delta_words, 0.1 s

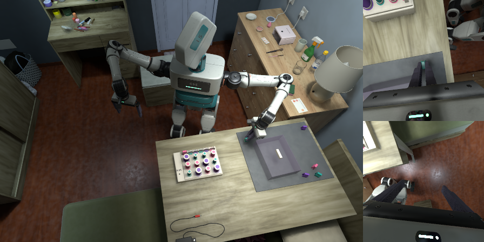R -331 1124 716, 0 100 0, -98 0 22, 128. L 430 1288 618, -19 98 -2, -13 0 99, 11. Base. Camera 1375, -1 86 50, 100 1 0

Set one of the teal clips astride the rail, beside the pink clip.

R right 0 L left 30 up 34 near 9 tipaway 0 close 11 B500500500
